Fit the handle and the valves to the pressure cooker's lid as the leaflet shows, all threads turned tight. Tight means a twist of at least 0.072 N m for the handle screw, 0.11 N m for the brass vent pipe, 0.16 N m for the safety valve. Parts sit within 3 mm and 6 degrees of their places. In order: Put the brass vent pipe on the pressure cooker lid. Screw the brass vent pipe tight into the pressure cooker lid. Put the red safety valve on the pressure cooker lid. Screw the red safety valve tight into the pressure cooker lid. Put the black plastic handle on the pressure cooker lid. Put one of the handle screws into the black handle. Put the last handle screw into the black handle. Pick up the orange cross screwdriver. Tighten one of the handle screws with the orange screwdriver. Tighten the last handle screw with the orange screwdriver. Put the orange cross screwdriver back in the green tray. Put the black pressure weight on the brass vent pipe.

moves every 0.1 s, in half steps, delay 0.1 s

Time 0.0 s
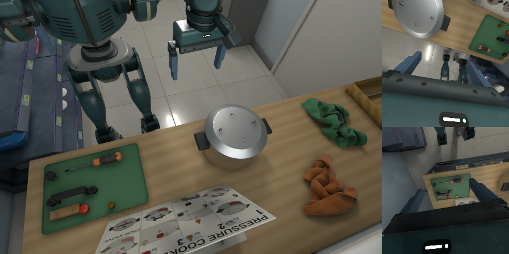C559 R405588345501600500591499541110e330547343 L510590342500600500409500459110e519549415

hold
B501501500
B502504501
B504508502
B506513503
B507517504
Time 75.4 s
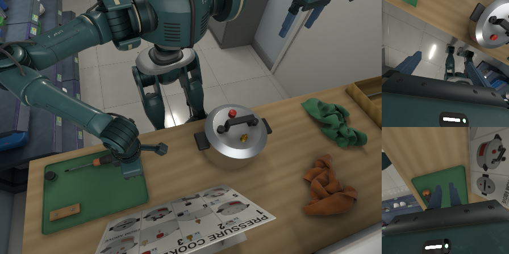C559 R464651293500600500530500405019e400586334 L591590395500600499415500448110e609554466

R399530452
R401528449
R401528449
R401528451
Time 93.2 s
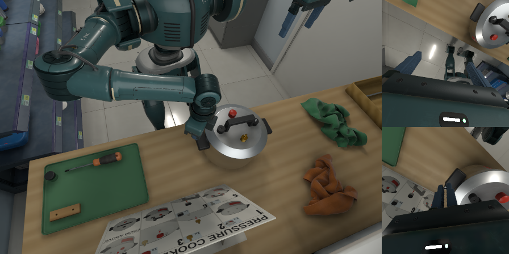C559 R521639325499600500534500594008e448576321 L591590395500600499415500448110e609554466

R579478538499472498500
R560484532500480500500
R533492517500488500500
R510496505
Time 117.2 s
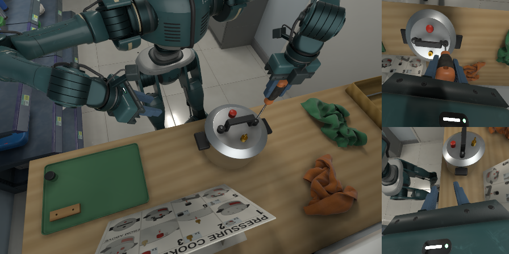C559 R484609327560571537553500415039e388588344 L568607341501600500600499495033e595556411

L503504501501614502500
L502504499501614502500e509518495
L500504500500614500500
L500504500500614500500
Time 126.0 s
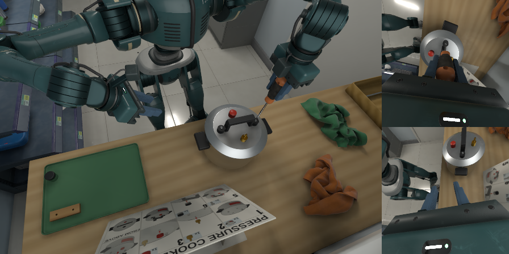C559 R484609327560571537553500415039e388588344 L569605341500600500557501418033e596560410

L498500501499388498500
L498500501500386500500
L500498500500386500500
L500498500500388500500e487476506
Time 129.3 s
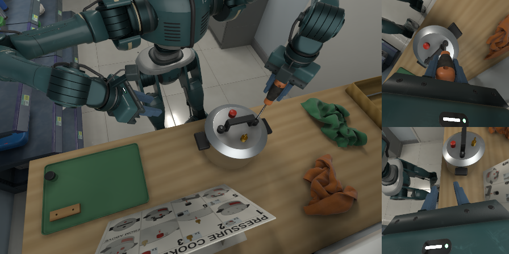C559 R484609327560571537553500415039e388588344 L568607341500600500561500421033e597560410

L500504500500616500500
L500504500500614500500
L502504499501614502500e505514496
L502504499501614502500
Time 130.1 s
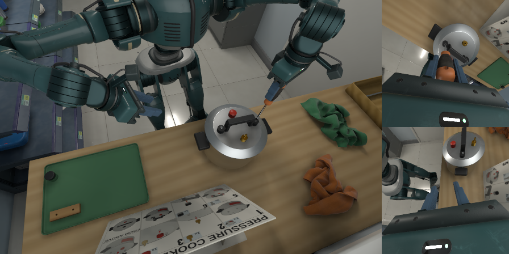C559 R484609327560571537553500415039e388588344 L568607341500600500412500453033e599568408

L500504500501566502500
L500504500500524500500
hold
hold
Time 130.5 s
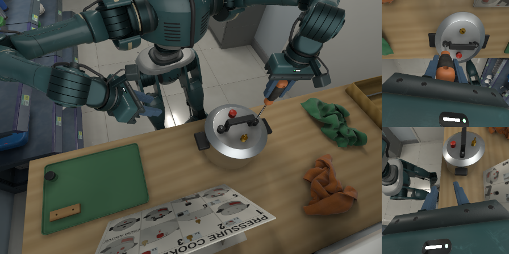C559 R484609327560571537553500415039e388588344 L568607341501600500400501491033e599568408

L500496500
L500488500501492502500
L500488500500452500500
L500494500500410500500
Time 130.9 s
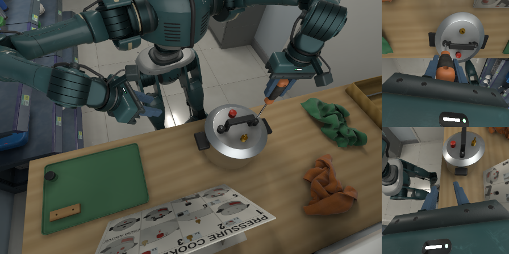C559 R484609327560571537553500415039e388588344 L569606341500600500403500476033e598567408

L500498500500392500500
L502498499500388500500e495480506
L500498500500386500500
L500498500500386500500
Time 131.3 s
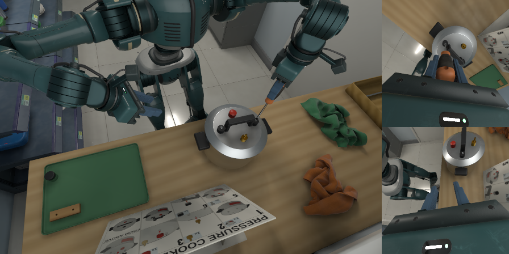C559 R484609327560571537553500415039e388588344 L569605341500600500454500411033e598564409

L501500502502388499500
L500500500502388499500
L500500500499388498500e492478507
L498500501499386498500
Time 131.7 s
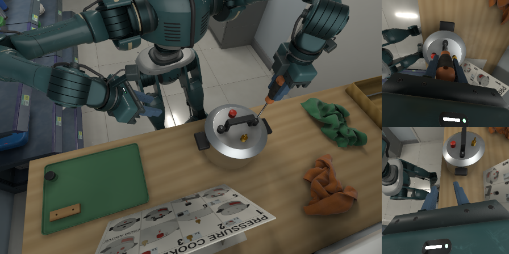C559 R484609327560571537553500415039e388588344 L569606341500600500537500407033e596560410

L498498501500386500500
L500500500500388500500
L500500500500388500500e489478505
L500500500502386499500
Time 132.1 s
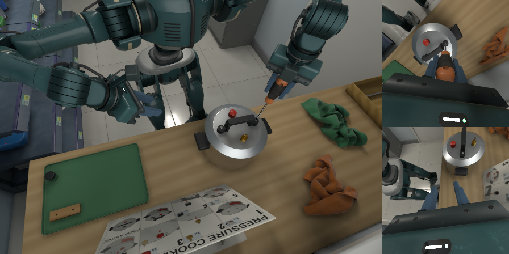C559 R484609327560571537553500415039e388588344 L568606341500600500595500468033e595556411

L500498500499386498500
L500498500499386498500
L500500500500388500500
L500500500500388500500e483474505
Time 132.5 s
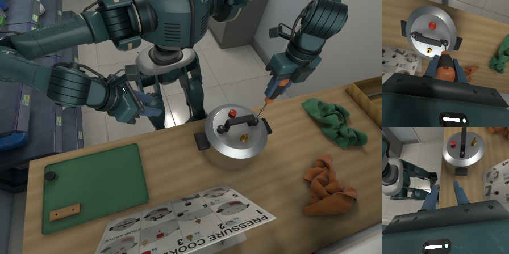C559 R484609327560571537553500415039e388588344 L568605341500600500585500552033e592552412

L500500500500386500500
L500498500502386499500
L500498500502388499500
L499500498500396500500
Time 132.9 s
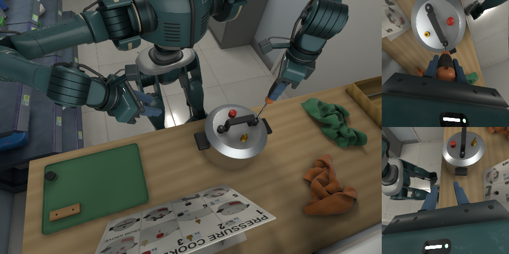C559 R484609327560571537553500415039e388588344 L568605341500600500516500599033e588547413

L500500500500434500500
hold
L500500500500496500500
L500500500
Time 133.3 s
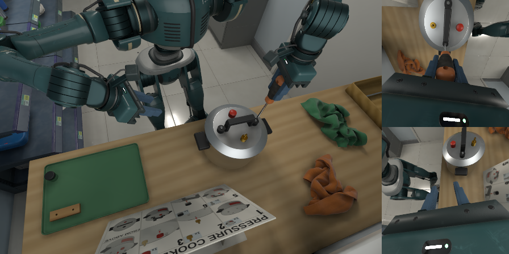C559 R484609327560571537553500415039e388588344 L568605341500600500486500599033e587545413

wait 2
L500504500
L500508500
L500510500
L500510500500508500500
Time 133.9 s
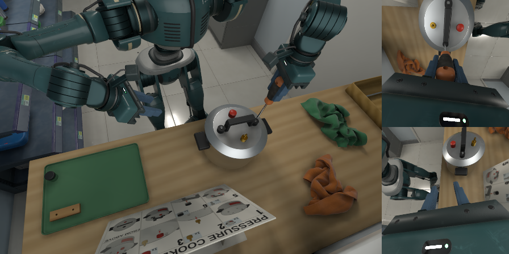C559 R484609327560571537553500415039e388588344 L568607341500600500486500599033e587546413

L500506500500548500500
L500504500500590500500e514514498
L501504502500610500500
L501504502500614500500
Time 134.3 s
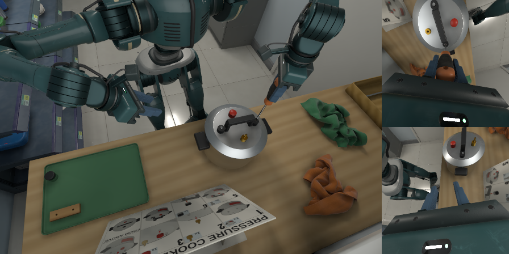C559 R484609327560571537553500415039e388588344 L568607341500600500542500591033e590548413

L501504502501614502500
L502504499501616502500
L500504500501616502500e513522496
L501504502500614500500
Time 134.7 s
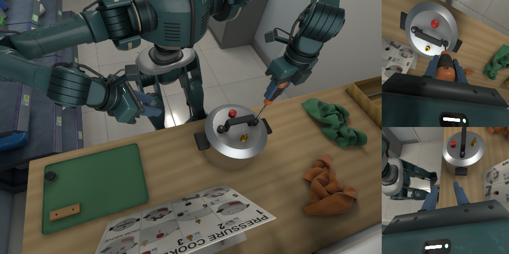C559 R484609327560571537553500415039e388588344 L568607341500600500596500527033e593554412

L501504502500614500500
L503504501501614502500
L502504499501614502500e509520495
L500504500500616500500
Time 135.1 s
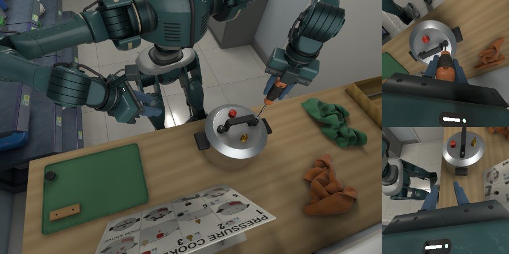C559 R484609327560571537553500415039e388588344 L569607341500600500583500444033e596558411

L500504500500616500500
L502504499500614500500
L502504499501614502500e507518496
L502504499501614502500
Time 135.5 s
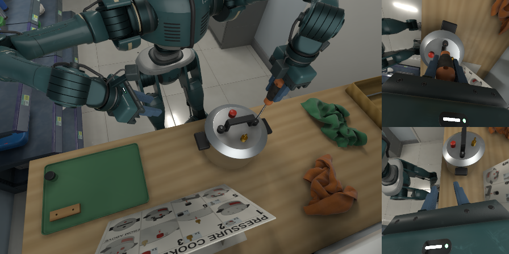C559 R484609327560571537553500415039e388588344 L569607341500600500511500401033e597562410

L500504500500614500500
L500504500500616500500
L502504499501616502500e505514496
L502504499501614502500
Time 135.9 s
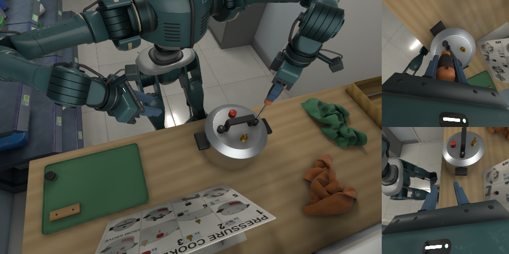C559 R484609327560571537553500415039e388588344 L569607341500600500431500427033e598566409

L500504500500614500500
L500504500500606500500
L500504500500566500500
L500504500500524500500
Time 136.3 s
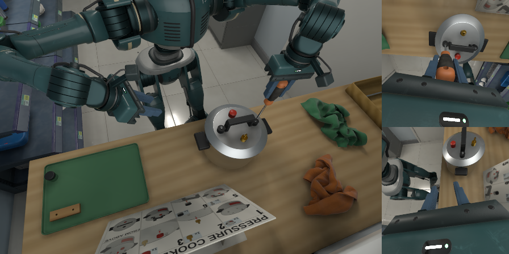C559 R484609327560571537553500415039e388588344 L569607341500600500401500489033e599569408

hold
hold
L500496500
L500488500501492502500
L500488500500452500500
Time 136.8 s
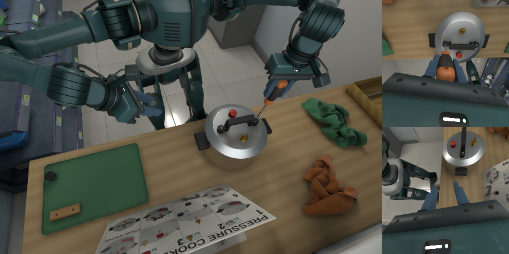C559 R484609327560571537553500415039e388588344 L569607341500600500400500490033e599568408

L500494500502410499500e493480504
L500498500502392499500
L502498499499388498500
L500500500499388498500
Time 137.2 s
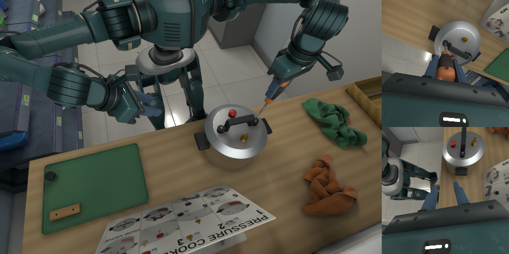C559 R484609327560571537553500415039e388588344 L569606341500600500428500431033e598565408

L500498500500388500500
L500500500500386500500e496480508
L500500500500386500500
L499498503500388500500
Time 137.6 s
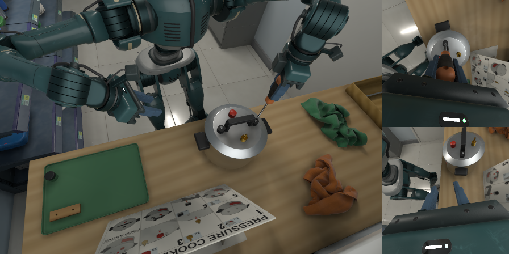C559 R484609327560571537553500415039e388588344 L569606341500600500506500400033e597561410

L500498500500388500500
L500500500500386500500
L500500500502386499500e487478506
L500500500501388497500
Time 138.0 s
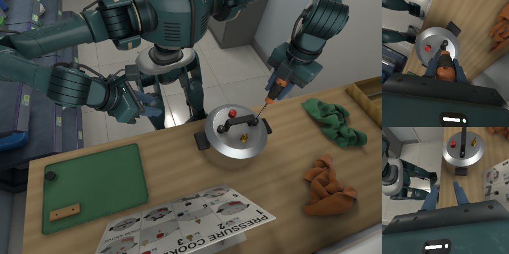C559 R484609327560571537553500415039e388588344 L569606341500600500580500440033e595557411

L500498500499388498500
L500500500500386500500
L500500500500386500500
L500500500500386500500e485474505
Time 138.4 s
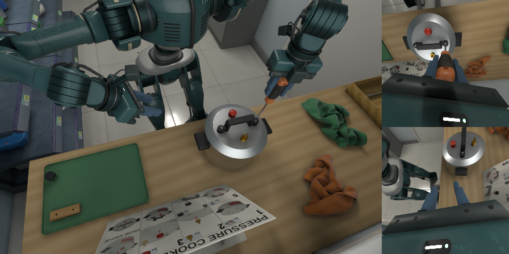C559 R484609327560571537553500415039e388588344 L569606341500600500598500522033e593553412

L498498501502388499500
L498498501501388497500
L500500500499386498500
L500500500500386500500
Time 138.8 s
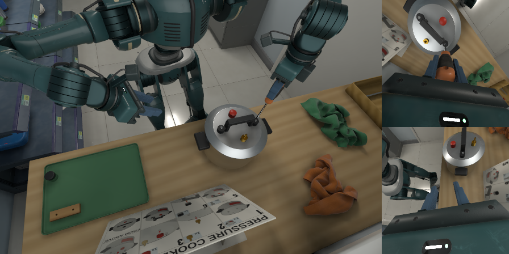C559 R484609327560571537553500415039e388588344 L568606341500600500546500589033e589548413

L500498500500396500500e478476503
L502498499500436500500
L500498500500478500500
L500500500
